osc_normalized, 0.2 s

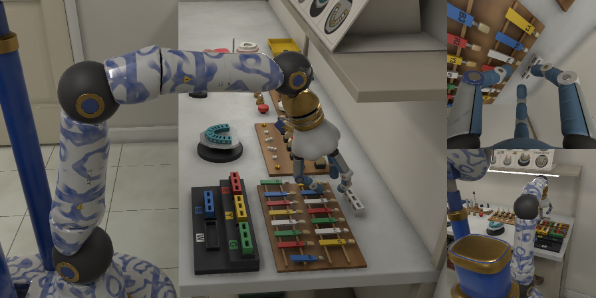R 541 59 64, 40 3 -92, 92 7 40, 34, tips 0 -25 146, 22 13 147, -21 13 147. Base. Camera 285 -687 596, 5 85 -52, 100 -6 0

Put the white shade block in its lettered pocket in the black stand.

[0.208, -0.037, -0.048, 0.013, -0.131, 0.021, 0.52, 0.000, 0.000, 0.000, 0.000, 0.000, 0.000, 0.000, 0.000, 0.000, 0.000, 0.000, 0.000]
